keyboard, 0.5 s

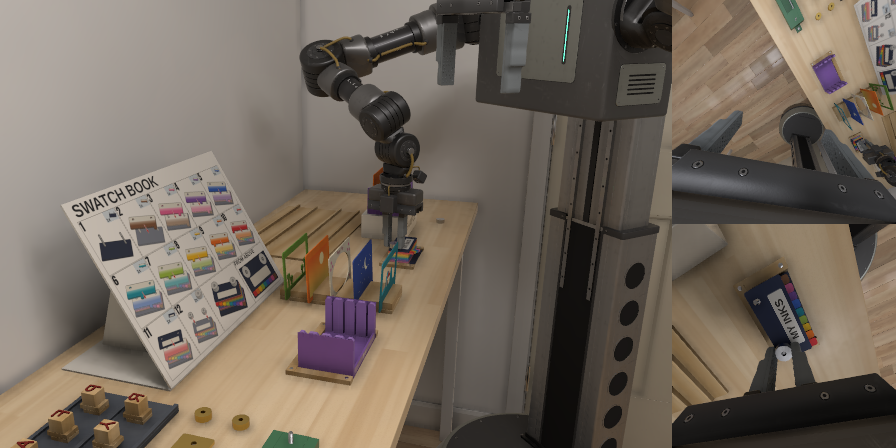R 129 444 1281, 0 100 0, 86 0 -51, 21. L 166 54 745, 0 100 0, -44 0 90, 110. Base. Camera 494, 0 30 95, 100 0 0

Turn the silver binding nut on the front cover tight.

R> q8 z10
